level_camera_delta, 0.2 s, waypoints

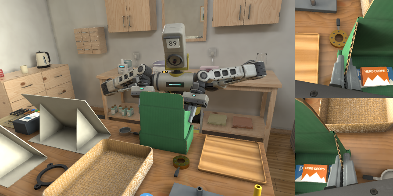R -53 387 868, -11 81 -57, -98 -1 18, 2. L 160 404 786, -38 76 -53, -81 1 59, 2. Base. Camera 559, -2 35 94, 100 6 0

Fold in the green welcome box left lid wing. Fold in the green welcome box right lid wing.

R508503505492516502498 L497503509495484504498 B500500500
